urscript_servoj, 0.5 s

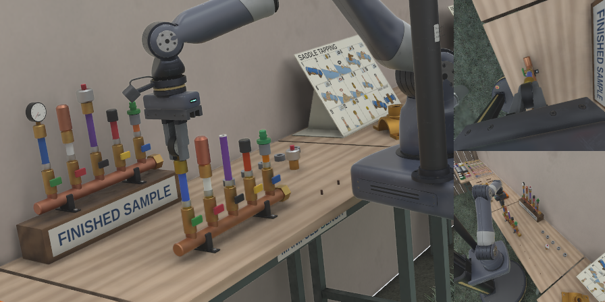R joints -71 48 56 0 76 -34, 249 540 217, 0 1 -100, 97 26 0, 15. Torso joints 507. Base. Camera -971 1297 562, 79 -57 -24, -60 -79 -13
servoj([-1.2308, 0.8306, 0.9773, 0.0085, 1.3250, -0.6004])
rq_move(219)
set_torso([0.507])
set_base([0.000, 0.000, 0.0000])

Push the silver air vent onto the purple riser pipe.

servoj([-1.2304, 0.8307, 0.9778, 0.0093, 1.3245, -0.6007])
rq_move(117)
